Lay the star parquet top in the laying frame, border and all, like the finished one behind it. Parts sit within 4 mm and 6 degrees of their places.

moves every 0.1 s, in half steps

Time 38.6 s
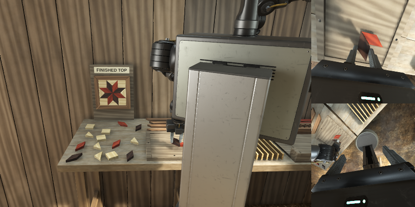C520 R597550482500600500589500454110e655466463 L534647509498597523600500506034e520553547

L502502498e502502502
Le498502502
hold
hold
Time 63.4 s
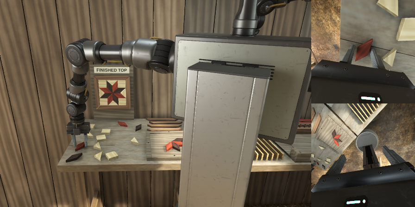C520 R596550483500600500589500454110e655466463 L406659514500600500600500508047e426531494

hold
hold
L500498500500500500466
hold
hold
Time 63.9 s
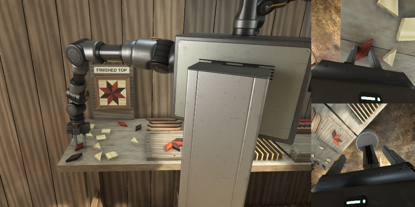C520 R596550483500600500589500454110e655466463 L406659514500600500600500508034e426531494

hold
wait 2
L500486498
L502474500
Re500502500 L512470503e493474482
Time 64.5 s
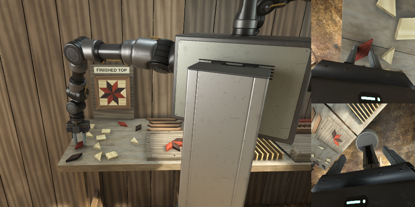C520 R596550483500600500589500454110e655466463 L406656515500600500600500508034e425530492

L528474503
L558480509
L585482516
L605482519
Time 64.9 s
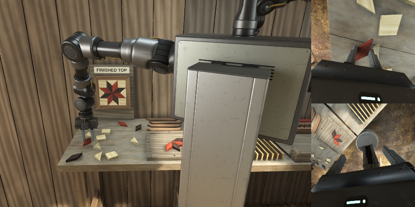C520 R596550483500600500589500454110e655466463 L419651516500600500600500508034e424525489

L611482519
L615484519
L615484519500502500500
L617486521
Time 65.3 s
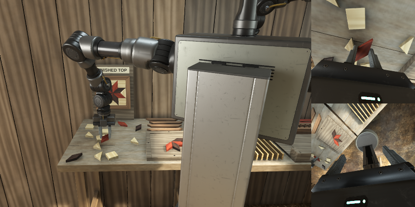C520 R596550483500600500589500454110e655466463 L442648520499600501600501508034e425525491

L615488521
L615490519
L615490519
L615490519
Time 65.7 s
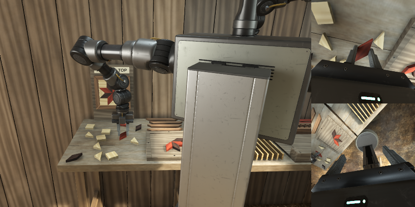C520 R596550483500600500589500454110e655466463 L465646524499600501600500508034e428531499

L613490519
L615492519
L617494519500502500500e561542581
L615496519e570538585
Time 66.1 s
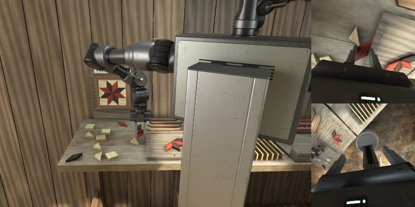C520 R596550483500600500589500454110e655466463 L489645527500600501600500507034e438539513

L617494521
L615498519
L615500519
L613506519e603526575
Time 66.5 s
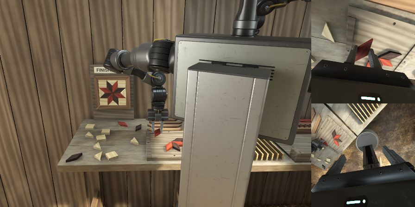C520 R596550483500600500589500454110e655466463 L512644531500600500600500507034e455547530

L611508519500502500500e607522567
L597510516e596520552
L578512511
L550510508
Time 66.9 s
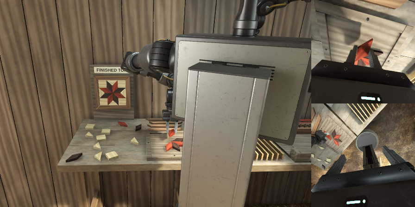C520 R596550483500600500589500454110e655467463 L530647534499600500600501506034e475551540

L524508503
L508504500
hold
hold
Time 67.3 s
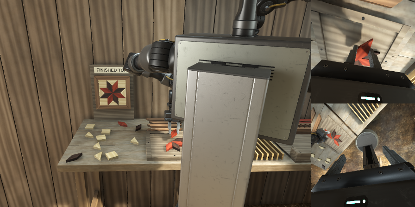C520 R596550483500600500589500454110e655466463 L532647534500600500600500506034e478552541

hold
hold
L498510500
L498522502
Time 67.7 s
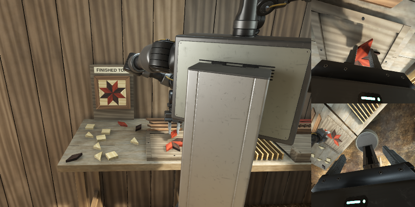C520 R596550483500600500589500454110e655466463 L532649534499600500600501506034e478552541

L498532502
L500532500
L500524498
L502514498
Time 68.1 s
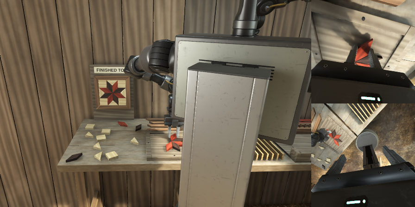C520 R596550483500600500589500454110e655467463 L532654534500600500600500506034e479556540

L502506496
L502502496500500500510
L502500498500500500509
hold
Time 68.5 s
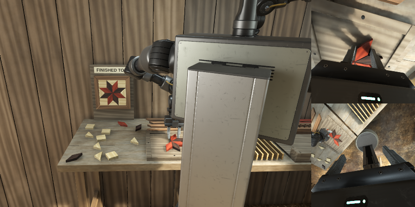C520 R596550483500600500589500454110e655466463 L532655534500600500600500506043e479557540

hold
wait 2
L500486498
L498474500
L492464506
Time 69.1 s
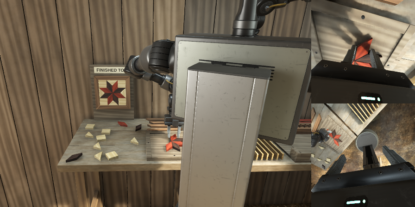C520 R596550483500600500589500454110e655466463 L532652534500600500600500506043e479555541

L479462515500500500504
L455466532
L434476547
L417484560
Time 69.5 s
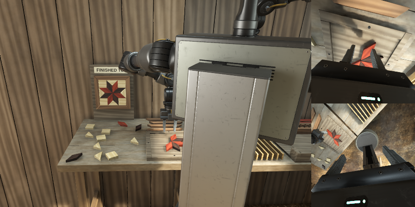C520 R596550483500600500589500454110e655467463 L524646540499600500600500506047e470550538

L411492564e437470469
L409498566498502500500e447472472
L411500566e455476474
L411500566
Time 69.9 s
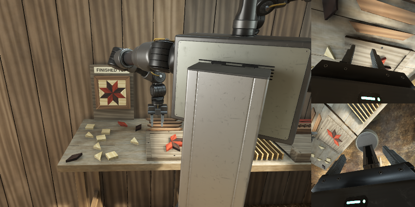C520 R596550483500600500589500454110e655466463 L506645553500600499600500505047e459544533

L409504564
L409508566
L413514564502502500500
L426518555
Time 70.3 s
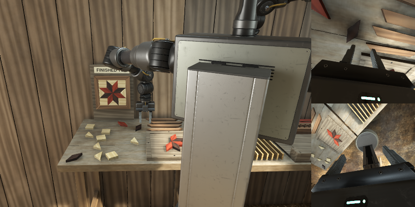C520 R596550483500600500589500454110e655466463 L489647567500600499600500504047e455543530

L440520543
L463516528
L481512515
hold
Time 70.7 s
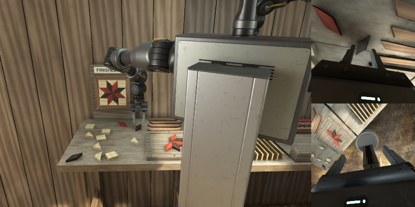C520 R596550483500600500589500454110e655466463 L480650573500600500600500504047e456545530

L498502500
hold
hold
hold
L500510500
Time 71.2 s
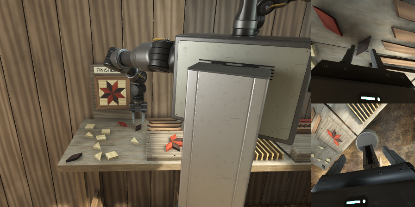C520 R596550483500600500589500454110e655466463 L479651574500600500600500504047e456545530

L500522498
L500534498
L500538498
L502532500
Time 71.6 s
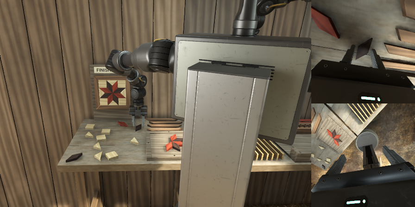C520 R596550483500600500589500454110e655466463 L479657573500600500600500504047e458548531

L502520498
hold
hold
hold
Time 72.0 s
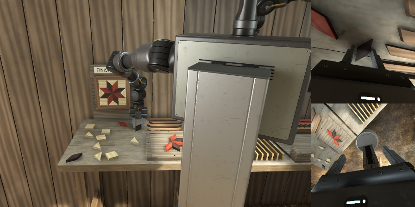C520 R596550483500600500589500454110e655466463 L480659573500600500600500504047e459550531

L500500500500500500460
L500500500500500500460
L500500500500500500460
L500500500500500500466
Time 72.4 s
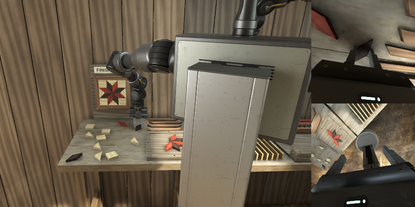C520 R596550483500600500589500454110e655466463 L479659573500600500600500504034e459550531

hold
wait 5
L500486498
L502472498
L508462492500496500500
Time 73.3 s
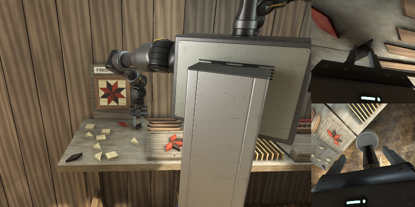C520 R596550483500600500589500454110e655466463 L480656573500600500600500504034e457548531

L521462481500488500500
L542466460500476500500e484478493
L565468441498466500500
L579472425498458500500
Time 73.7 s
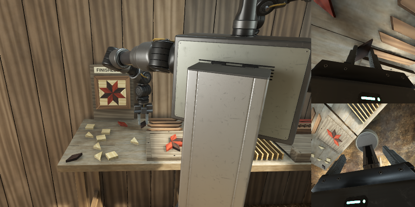C520 R596550483500600500589500454110e655466463 L489649564500600500597500522034e454544529

L586476420500454500500
L588482418500452500500
L588486418498452500500
L588494420498452500500
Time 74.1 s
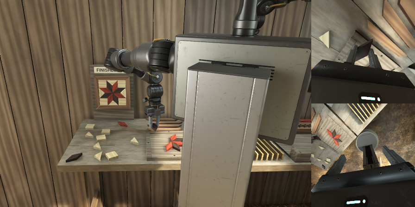C520 R596550483500600500589500454110e655466463 L506645547500600500585500553034e456545530

L585502422498454500500
L575506433500460500500e547522528
L558510444500468500500
L538510464500478500500
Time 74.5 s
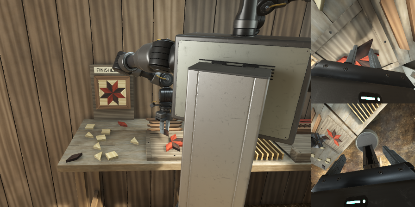C520 R596550483500600500589500454110e655466463 L520647534499600500569500573034e465550535

L519508481498488500500
L506504494
hold
L500500500
hold
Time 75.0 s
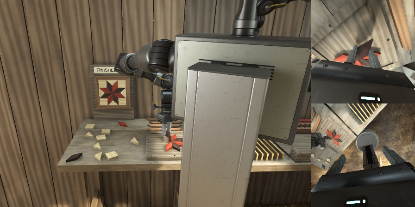C520 R596550483500600500589500454110e655466463 L522648533499600499566501575034e468552536

hold
L500510500502500498500
L500522500
L500532500
L500532500
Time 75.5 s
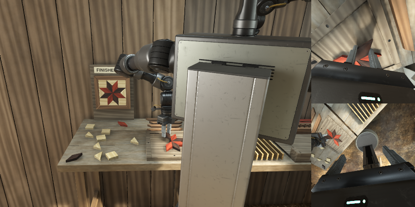C520 R596550483500600500589500454110e655466463 L522651533500600500566500575034e467554535

L502522500
L504512498
hold
L504502498500500500510
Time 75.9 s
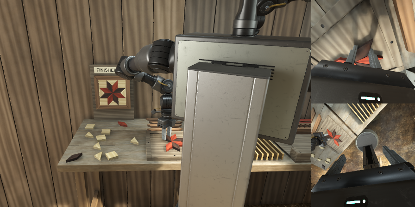C520 R596550483500600500589500454110e655466463 L522655533500600500566500575034e468556535

L502500500500500500509
hold
L500500500
hold
hold
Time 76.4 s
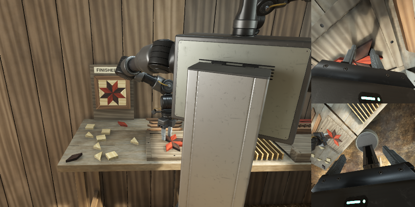C520 R596550483500600500589500454110e655466463 L522655533500600500566500575043e469556535

hold
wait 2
L500488500
L498474500
L492464506500498500500
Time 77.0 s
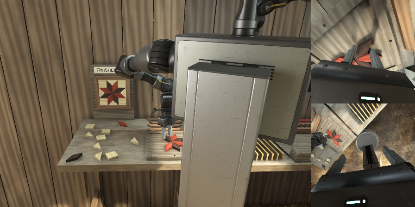C520 R596550483500600500589500454110e655466463 L522652533500600500566499575043e468555535

L479462511500496500540
L455466526500492500540
L432474541500488500540
L414486550500486500535
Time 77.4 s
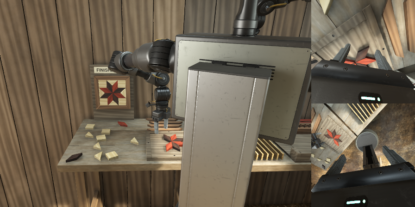C520 R596550483500600500589500454110e655466463 L512646539500600500561499579081e460549532

L408492554500484500500
L405498556500484500500
L407498558500484500500e459472470
L409500556500484500500
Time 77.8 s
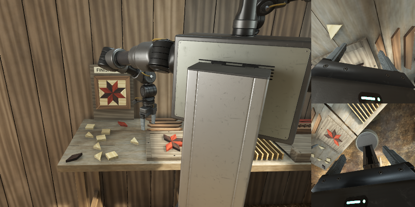C520 R596550483500600500589500454110e655466463 L494645551501600500552500585095e450544525

L407498558500484500500
L405500556500484502500
L407500556502484500500
L407502556502484500500
